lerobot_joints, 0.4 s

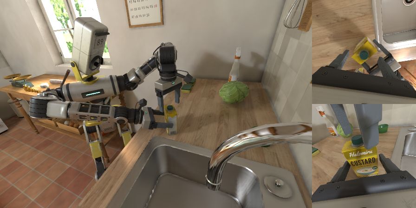R joints 106 -11 -111 77 -45 -1 -23, 425 314 71, 16 94 -32, 99 -17 0, 87. L joints -31 130 45 90 -56 96 -133, 427 329 147, 0 0 -100, 35 -94 0, 86. Torso joints 306. Camera 913 117 462, -83 25 -50, 34 93 -9
{"right_j1.pos": 106.2, "right_j2.pos": -10.7, "right_j3.pos": -111.4, "right_j4.pos": 76.9, "right_j5.pos": -45.1, "right_j6.pos": -0.7, "right_j7.pos": -22.6, "right_grip.pos": 79, "left_j1.pos": -30.9, "left_j2.pos": 129.9, "left_j3.pos": 44.6, "left_j4.pos": 89.7, "left_j5.pos": -56.4, "left_j6.pos": 96.0, "left_j7.pos": -133.0, "left_grip.pos": 78, "t1.pos": 306.1}

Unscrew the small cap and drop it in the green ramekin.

{"right_j1.pos": 101.9, "right_j2.pos": -15.7, "right_j3.pos": -109.5, "right_j4.pos": 68.4, "right_j5.pos": -46.4, "right_j6.pos": 2.3, "right_j7.pos": -24.2, "right_grip.pos": 79, "left_j1.pos": -31.6, "left_j2.pos": 129.4, "left_j3.pos": 45.7, "left_j4.pos": 89.7, "left_j5.pos": -57.0, "left_j6.pos": 96.4, "left_j7.pos": -141.7, "left_grip.pos": 78, "t1.pos": 306.1}
